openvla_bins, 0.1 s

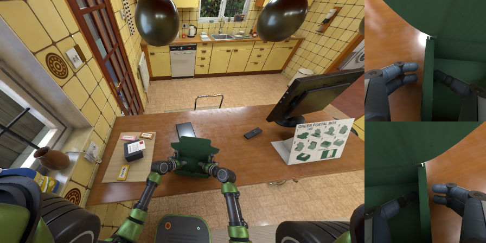R 179 289 853, 10 7 99, 99 10 -11, 25, tips 0 -22 130, 12 20 130, -12 20 130. L -31 273 871, 9 7 99, 99 11 -10, 25, tips 0 21 129, 12 -20 131, -12 -20 130. Base. Camera 840, 0 -68 -74

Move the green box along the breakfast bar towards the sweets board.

128 125 117 118 126 130 52 128 128 128 128 129 128 128 128 128 127 124 118 117 128 129 53 128 129 128 128 128 128 128 128 128 128 128 128
